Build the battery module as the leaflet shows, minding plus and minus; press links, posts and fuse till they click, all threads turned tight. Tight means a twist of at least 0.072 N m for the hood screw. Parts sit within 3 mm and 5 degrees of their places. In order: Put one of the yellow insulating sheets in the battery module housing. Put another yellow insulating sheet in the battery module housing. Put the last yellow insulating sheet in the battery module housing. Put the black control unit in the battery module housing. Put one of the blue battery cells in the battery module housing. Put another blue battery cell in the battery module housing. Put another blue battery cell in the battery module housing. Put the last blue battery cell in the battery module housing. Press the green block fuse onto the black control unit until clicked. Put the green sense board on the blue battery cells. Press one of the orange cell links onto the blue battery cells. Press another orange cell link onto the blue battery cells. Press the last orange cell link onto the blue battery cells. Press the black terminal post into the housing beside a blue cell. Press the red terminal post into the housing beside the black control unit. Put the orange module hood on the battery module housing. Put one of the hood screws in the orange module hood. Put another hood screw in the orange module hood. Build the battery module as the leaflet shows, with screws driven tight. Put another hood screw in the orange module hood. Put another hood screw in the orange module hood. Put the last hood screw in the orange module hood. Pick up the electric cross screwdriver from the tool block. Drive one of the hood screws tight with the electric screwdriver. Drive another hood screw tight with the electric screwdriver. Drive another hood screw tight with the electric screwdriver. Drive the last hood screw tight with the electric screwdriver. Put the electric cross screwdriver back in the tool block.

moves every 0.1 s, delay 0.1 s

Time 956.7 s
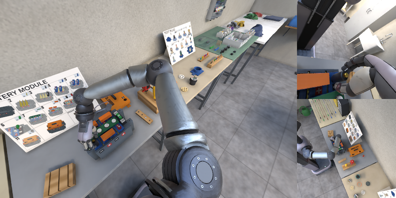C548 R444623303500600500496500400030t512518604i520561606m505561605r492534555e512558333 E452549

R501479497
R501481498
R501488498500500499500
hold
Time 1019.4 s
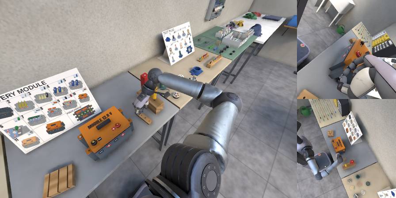C548 R494624340500600501424500435000t515529590i516546592m505537554r492535549e572580318 E452549

R440478452499457500500
R438488451499456500500
R436495450499455500500
R435499449500454500500
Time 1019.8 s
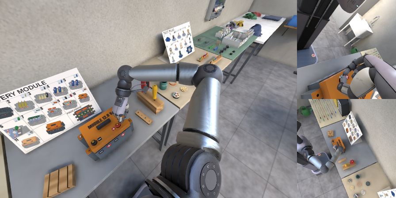C548 R475614325501600501464501407000t515529590i516546592m505537554r492535549e551560330 E452549

R435501448500454501500
R435501448500454501500
R439508450499457501500e404502483
R445520454499461500500e412513477
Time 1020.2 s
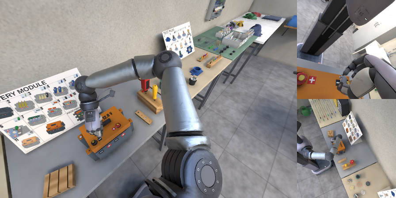C548 R451614307500600501523501403000t515529590i516546592m505537554r492535549e517550331 E452549

R458532464499470500500e431523479
R475536478500481501500
R489530489
R497518496
